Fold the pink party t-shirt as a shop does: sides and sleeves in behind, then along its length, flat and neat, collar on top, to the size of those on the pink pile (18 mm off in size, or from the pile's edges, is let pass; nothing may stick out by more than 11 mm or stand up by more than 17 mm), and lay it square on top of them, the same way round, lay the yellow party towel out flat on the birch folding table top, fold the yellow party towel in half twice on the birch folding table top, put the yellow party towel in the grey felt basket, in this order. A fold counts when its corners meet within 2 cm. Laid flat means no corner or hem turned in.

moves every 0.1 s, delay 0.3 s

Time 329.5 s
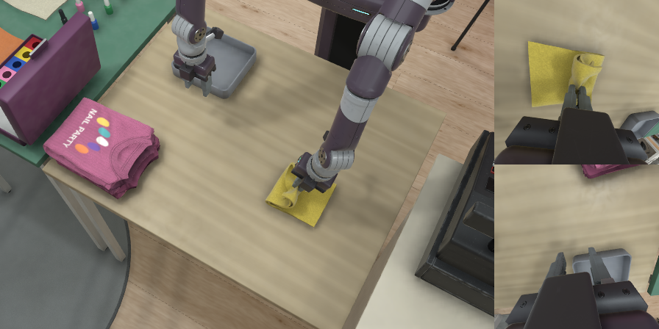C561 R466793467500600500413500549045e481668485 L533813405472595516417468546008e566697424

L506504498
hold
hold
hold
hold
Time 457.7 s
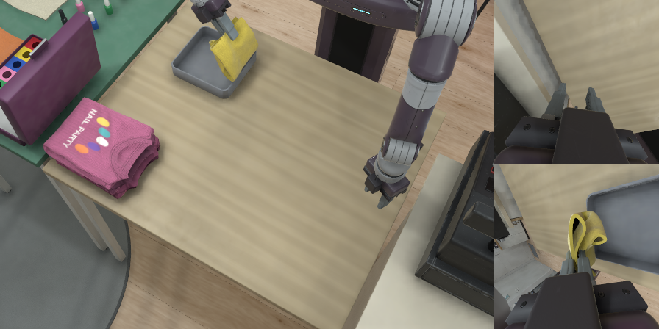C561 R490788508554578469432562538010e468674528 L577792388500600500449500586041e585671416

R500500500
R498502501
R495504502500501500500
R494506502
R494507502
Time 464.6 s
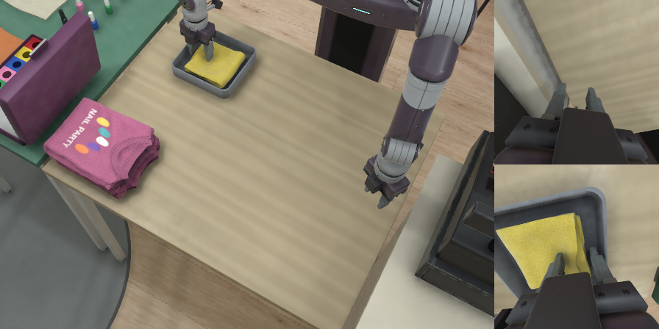C561 R465822522503600498413503549050e471694524 L577792388500600500449500586041e585671416

R501488501
R502484500
R502480499
R501475498
R502472497500500500530
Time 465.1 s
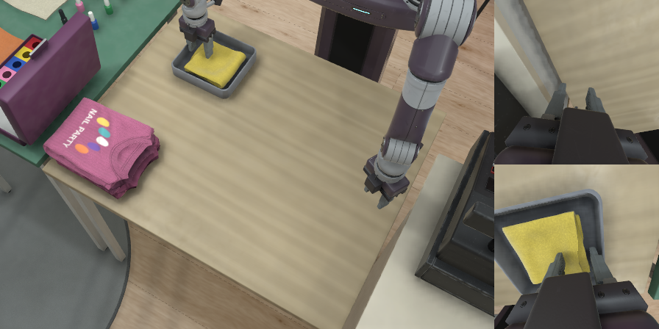C561 R465818522503600499413503549050e472691524 L576792388500600500449500586041e585671416

R503471495
R504472495
R503473495
R503474494
R503477494
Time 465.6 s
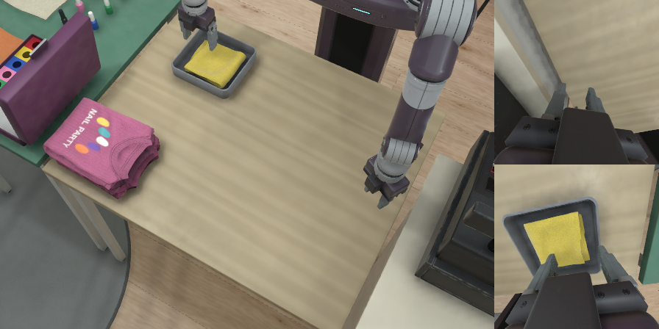C561 R465804520502600499413502550080e473678523 L577792388500600500449500586041e585671416

R503480494
R502488496
R502496499
hold
hold
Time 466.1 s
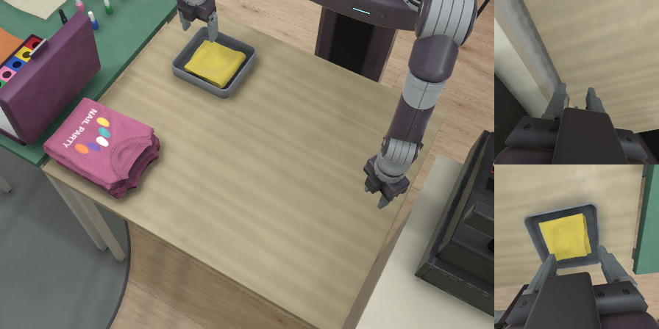C561 R466792517502600499413502550080e474665520 L577792388500600500449500586041e585671416

hold
hold
hold
hold
hold
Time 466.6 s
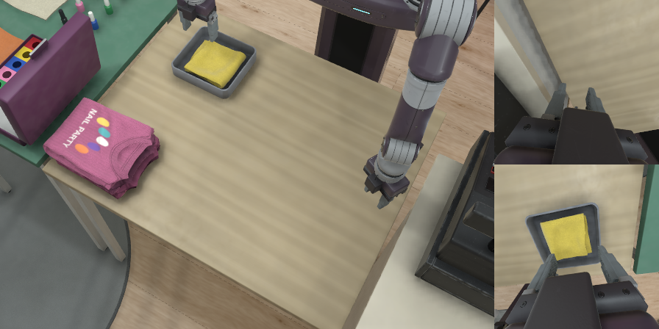C561 R466792516502600499413503550080e474665520 L577792388500600500449500586041e585671416

hold
hold
hold
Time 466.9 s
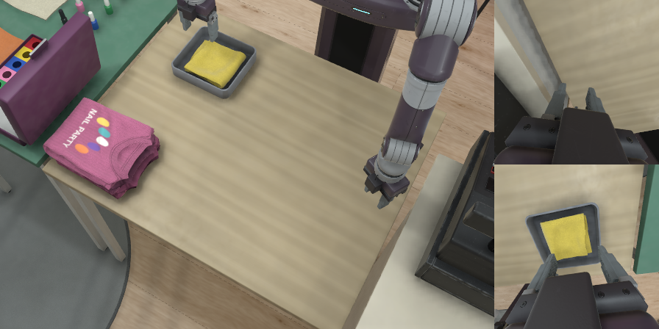C561 R466792516502600499413503550080e474665520 L577792388500600500449500586041e585671416

hold
hold
hold
hold
hold
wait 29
done
